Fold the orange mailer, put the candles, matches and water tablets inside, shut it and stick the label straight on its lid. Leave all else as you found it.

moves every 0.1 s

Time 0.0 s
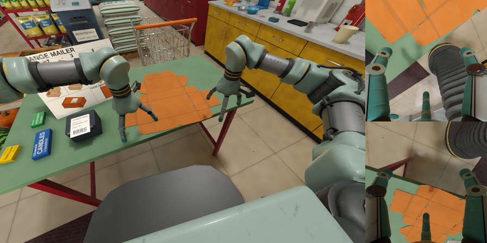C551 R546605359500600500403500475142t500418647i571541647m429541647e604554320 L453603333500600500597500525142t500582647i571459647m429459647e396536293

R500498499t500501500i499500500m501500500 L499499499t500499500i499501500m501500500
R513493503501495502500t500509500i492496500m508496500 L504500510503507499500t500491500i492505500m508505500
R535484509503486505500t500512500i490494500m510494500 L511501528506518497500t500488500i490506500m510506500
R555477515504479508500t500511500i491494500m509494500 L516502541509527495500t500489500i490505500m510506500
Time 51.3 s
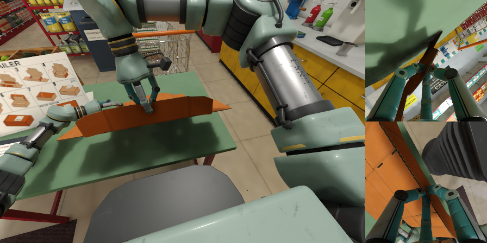C551 R476568320520596478429499429000t500494645i508505646m495503645e535516329 L421617373574531560439490579000t500506646i508495647m495498645e382590267

Lm531517471
hold
hold
R501501499501500500500 L500488505508502506500
R501505500 L499479511515504513500
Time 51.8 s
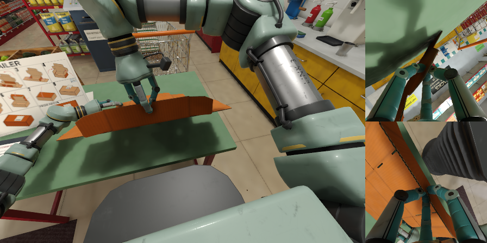C551 R476568320520596479429499429000t500494645i508505646m495503645e535516329 L421616373573531561440487579000t500506646i508495647m495498645e382589267

R501512502503500501500 L498475516519506517500
R501520504504500501500 L498479516519506517500
R500527506505500501500 L498483517519506517500
R499532507506500501500 L498486517520505517500
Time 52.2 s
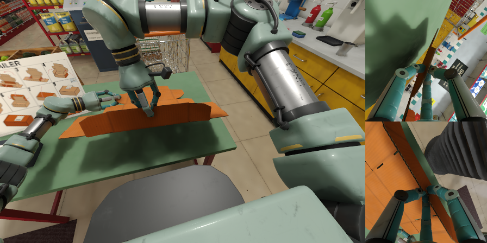C551 R476575321519597483429501429000t500494645i508505646m495503645e535521331 L420609380571531563452456576000t500507646i507495647m494499645e383585272

R498537508507500502500 L499488515520505518500
R499540509508500502500 L499490513520506519500
R499542509508500502500 L500491510520506519500
R499543509508500502500 L501493508520506519500
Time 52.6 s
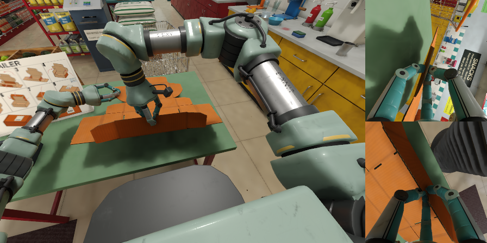C551 R475590325517598491429506429000t500494645i509505646m495503645e535529333 L419605385569531566471429564000t500507646i507495646m494499645e386584276

R498543510508500503500 L501494504519505519500
R498542510509500503500 L502495501518505519500
R498539510508500502500 L504496496517506518500
R499536509508500502500 L505497494516505517500
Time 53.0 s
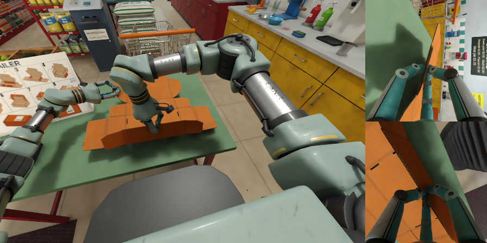C551 R474606328514599500429510430000t500494645i509505646m495503645e535539335 L418604387566531569493412546000t500507646i507495646m493500645e386584276

R499531508507500502500 L504500494513504514500
R499526507506500502500 L504504495509502510500
R499518506505500501500 L504505497505501506500
R499511505504501501500 L505503495504500504500
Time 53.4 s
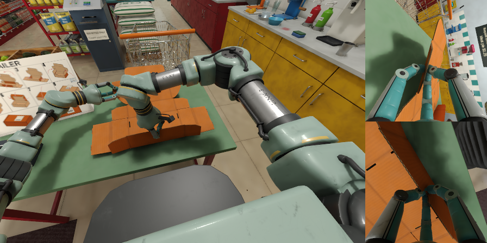C551 R473618331513599506429514431000t500494645i509505646m495503645e535546335 L418605387563531571508406534000t500506646i507495646m493500645e385586274

R499504503 L507493484510503505500
L509484472517508507500
L510481465521512510500
L511484464521514512500
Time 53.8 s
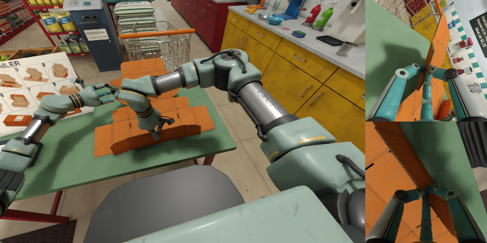C551 R473619331513599507429514431000t500494645i510504646m496503645e534547335 L420600380565523572517403515000t500507646i507495646m494499645e382589266

Ri467482471 L512488465521515513500
L511490466521516514500
L511493467520516514500
L509495468519517515500
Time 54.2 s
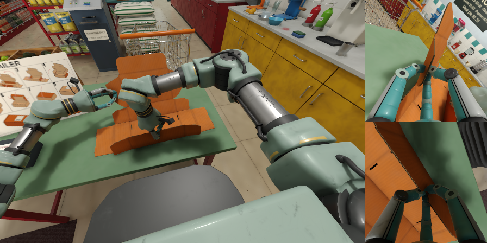C551 R473619332513599507429514431000t500494645i509504646m496503645e534547335 L423596370573517566533406488000t500506646i507495646m494499645e379592259

L509497468519517515500
L508497468519517515500
L509501467520516515500
L510505467521515514500
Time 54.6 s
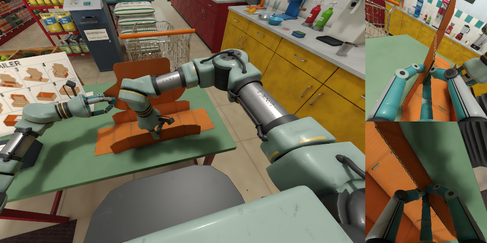C550 R473619332513599508429514431000t500494645i509504646m495503645e534547335 L426595356583516553544423454000t500506645i507495646m494499645e376593255

L510508467522514514500
L509510469521513513500
L507509479514509509500
hold
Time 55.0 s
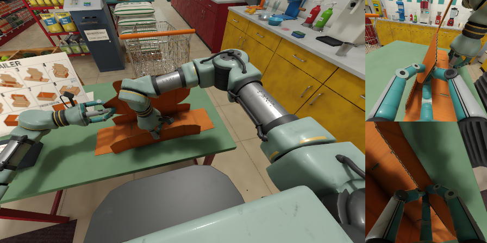C550 R473619332512599508429515431000t500494645i509504646m495503645e534548336 L428597346588516544545445430000t500507646i507496646m494499645e375595250

L502503498501501502500
L502502500
hold
Rt500523483i468483472m529483472
R501498499t500513490i478488482m519489483
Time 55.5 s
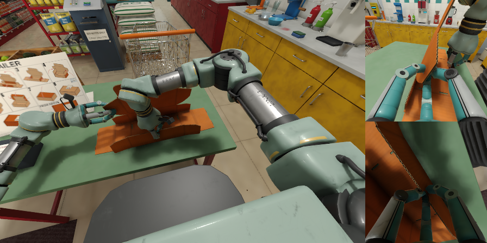C550 R473619332512599508429515432000t500494645i509504646m495503645e534547336 L429598345589516543545447428000t500507646i507496646m494499645e375595249

Rt500493499i499501496m497502497
Rt500483501i515510501m481512502
Rt500481502i517512502m479513503
Rt500482502i516511502
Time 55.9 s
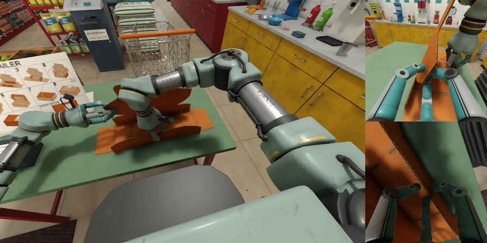C550 R473619332512599508429515432028t500479646i520511646m482511646e534547336 L429598345589516543545447428000t500507646i507496646m494499645e375595249

Rt500491501i507504501
Ri502501500
hold
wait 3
R502496498
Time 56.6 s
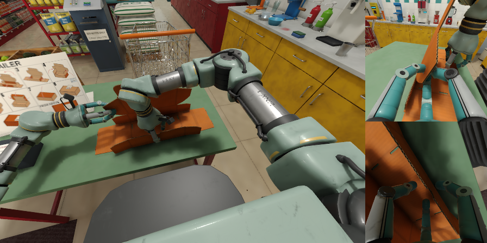C550 R473619332512599508429515432045t500470647i527516647m474515647e534547336 L429598345589516543545447428000t500507646i507496646m494499645e375595249

R506479492
R513463487500498501500
R529461493502492503500
R546473503503486505500
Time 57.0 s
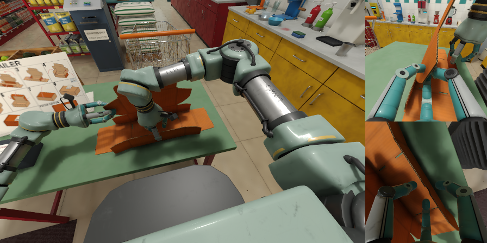C550 R477609329511599510431514429045t500470647i527516647m474515647e540540336 L429598345589516543545447428000t500507646i507496646m494499645e375595249

R557484511504482507500
R560489515504481507500
R559490515504481507500
R559490515504482507500
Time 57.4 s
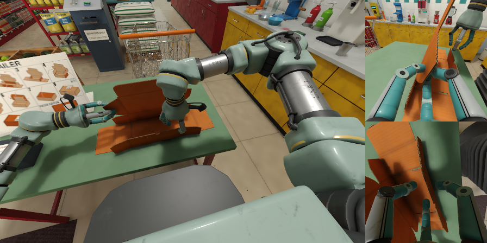C550 R495605334500599515446513417045t500470647i527516647m474515647e568537335 L429598345589516543545447428000t500507646i507496646m494499645e375595249

R559491515504482507500
R560491515504482507500
R560491516504481507500
R558491517504480507500
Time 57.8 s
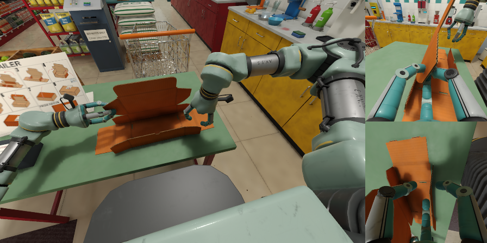C550 R519601340485597519468513406045t500470647i527516647m474515647e598538325 L428598345589516543545447428000t500507646i507496646m494499645e374595249

R550491524505476508500
R538491531505473509500
R520492537504469508500
R502494540503467507500 L501503499500500502500
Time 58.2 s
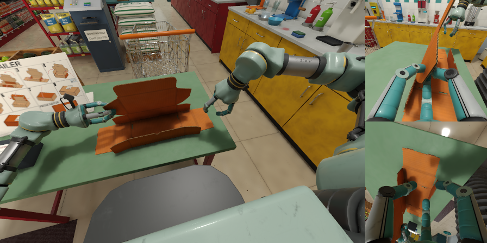C550 R533598349470594518494516402045t500470647i527516647m474515647e615542312 L428598345589516543545447428000t500507646i507496646m494499645e374595249

R485495543502466506500 L503508487505502507500
R475496545502466506500 L505514474510504514500
R468497541502465506500 L507519466513506518500
R464499534502467506500 L507521465514507520500
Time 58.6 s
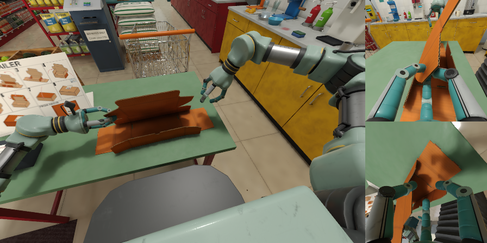C550 R526597367457590501539520410045t500470647i527516647m474515647e605543320 L430601337588523541547461421000t500507646i508496647m494499645e372594243

R457502522502475505500 L507523468514508520500
R450504511502485503500 L506522472513509519500
R445507497501493501500 L504515482508507513500i466518469
R444509488 Li465519469
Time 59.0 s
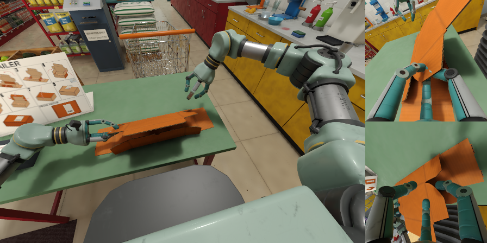C551 R511598372454588491558523422045t500470647i527516647m474515647e588544330 L433609328586535538545484412000t500507646i509496647m495499645e369593235

R445511482 L501502497
R445511480e463504512 Li465519469
R445511480
R444511479
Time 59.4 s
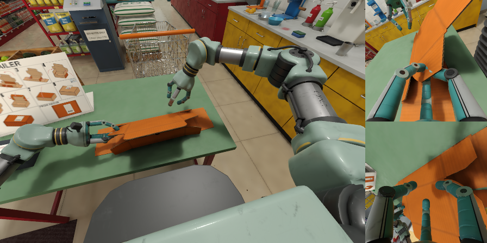C550 R487603365454588491559523423045t500470647i527516647m474515647e575546334 L433610327585536537544488411000t500507646i509496647m495498645e369593235

R444511479
R448510481
R465506487
hold
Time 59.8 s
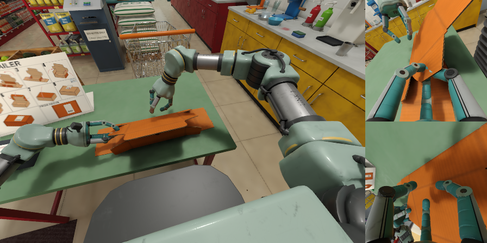C550 R470607359454588491559523423045t500470647i527516647m474515647e560549337 L433610327586536537544487411000t500507646i509496647m495498645e369593235

hold
hold
hold
hold
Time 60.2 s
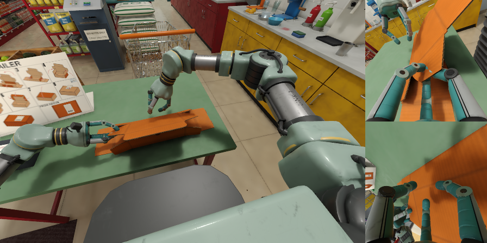C550 R468607359454588491559523423045t500470647i527516647m474515647e560549337 L433610327586536537544487411000t500507646i509496647m495498645e369593235

hold
R500498499
hold
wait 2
R502509497
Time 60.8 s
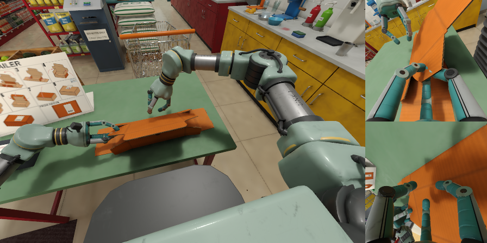C550 R468607359454588491559523423045t500470647i527516647m474515647e560549337 L433610327586536537544487411000t500507646i509496647m495498645e369593235

R502519494 L501500500498499501500
R502523494 L501500499495498499500
R502518497 L501499499493496498500
R502514499 L501499498491495497500
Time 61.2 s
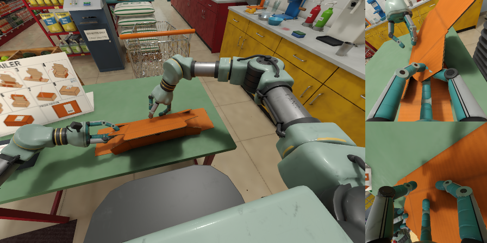C550 R468614357454588491559523423045t500470647i527516647m474515647e560553337 L433610326585536537545484412000t500507646i509497647m495498645e369592235

R501513499 L502499498490495497500
R501513499 L502500497489495497500
R501514498 L502500498490496497500
R501511498 L501500499493497498500
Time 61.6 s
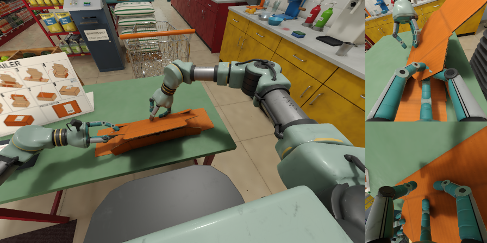C550 R468619358454588492559524423042t500470647i524511645m473513647e560556337 L433610326585537538549473417000t500507646i510497647m496498645e369592234

Ri503505502 Lm529517472
Ri504507503m501503500 L501499499497499500500
Ri505508504m501504501
Ri506509504m501504501
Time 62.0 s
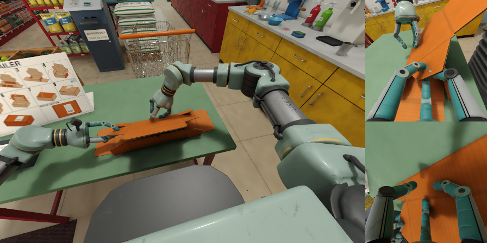C550 R468620358454588492559523423042t500470647i524512645m474513646e560556337 L433610326585537538550470418000t500507646i510498647m496498645e368592234

Ri505508503m501504500
R501505497i506509503
R501508497
R501510496i507509503
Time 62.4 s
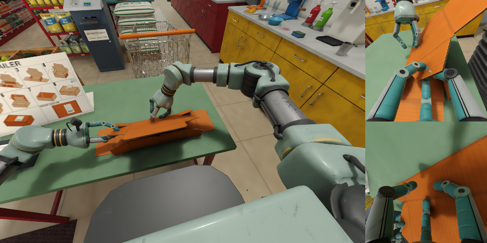C550 R468620358454588492559524423042t500470647i523513646m474515646e559556337 L433610326585537538550470419000t500507646i510498647m496498645e368592234

R501511496i508510503
R501511496i509511503m500503501
R501511496i510512503
R501512496i511512503
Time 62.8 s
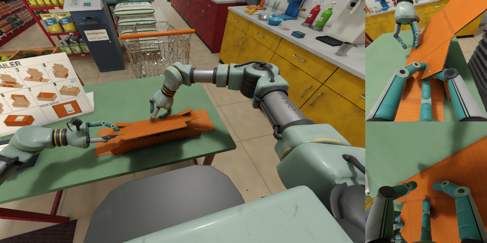C550 R468621359454588492559524423042t500470647i522512645m474515646e559557337 L433610326585537538550469419000t500507646i510498647m496498645e368592235

R501512496i512513503m500502501
R501513496
Ri513514504
Ri514515505
